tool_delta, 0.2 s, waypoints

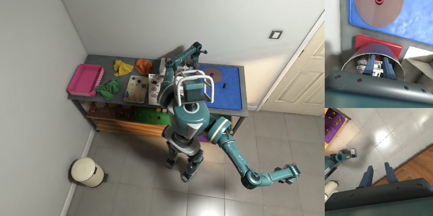R 717 1430 295, 0 100 0, 80 0 -59, 33. L 246 1382 1328, -1 100 -1, -13 -1 -99, 23. Base. Camera 1578, -4 85 52, 100 4 0

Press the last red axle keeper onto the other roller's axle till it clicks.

R500500500 L500500501500500500477 B500500500
